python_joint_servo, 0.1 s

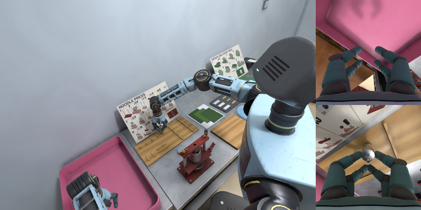R joints 94 27 -118 63 -74 69 2, 587 -212 83, 0 0 -100, -87 -49 0, 23, tips 18 -20 130, 19 19 131, -19 3 131, -19 -7 130. L joints 105 47 -114 73 -77 80 -57, 565 329 175, 0 0 -100, 18 -98 0, 28, tips 18 22 131, 19 -22 131, -19 -23 131, -19 23 131. Torso joints 692. Base. Camera 190 387 832, 43 -67 -61, -89 -41 -17
right.servo_j([1.644, 0.476, -2.053, 1.093, -1.293, 1.208, 0.043])
right.gripper.move(0.023)
right.move_thumb(0.018, -0.020, 0.130)
right.move_index(0.019, 0.019, 0.131)
right.move_middle(-0.019, 0.003, 0.131)
right.move_ring(-0.019, -0.007, 0.130)
left.servo_j([1.825, 0.824, -1.986, 1.274, -1.340, 1.402, -0.999])
left.gripper.move(0.028)
left.move_thumb(0.018, 0.022, 0.131)
left.move_index(0.019, -0.022, 0.131)
left.move_middle(-0.019, -0.023, 0.131)
left.move_ring(-0.019, 0.023, 0.131)
torso.move(0.692)
base.move(0.000, 0.000, 0.000)

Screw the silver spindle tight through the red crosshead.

right.servo_j([1.698, 0.499, -2.041, 1.132, -1.285, 1.255, 0.054])
right.gripper.move(0.008)
right.move_thumb(0.018, -0.002, 0.123)
right.move_index(0.019, -0.009, 0.117)
right.move_middle(-0.019, -0.024, 0.112)
right.move_ring(-0.019, 0.019, 0.114)
left.servo_j([1.825, 0.825, -1.986, 1.275, -1.340, 1.402, -0.998])
left.gripper.move(0.029)
left.move_middle(-0.019, -0.022, 0.131)
